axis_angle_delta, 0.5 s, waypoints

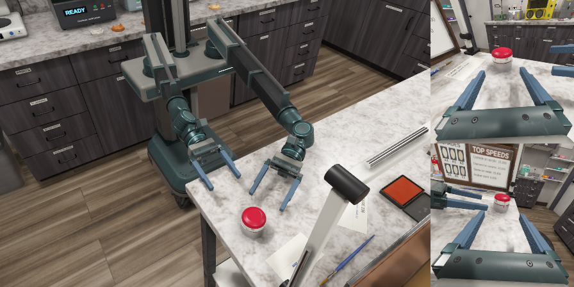R 824 -314 959, 99 -2 -16, 0 -100 7, 80. L 928 -241 939, 40 -89 -24, -91 -42 5, 80. Camera 1241 -611 1584, -61 39 -69, 54 84 0

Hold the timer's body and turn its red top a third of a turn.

done
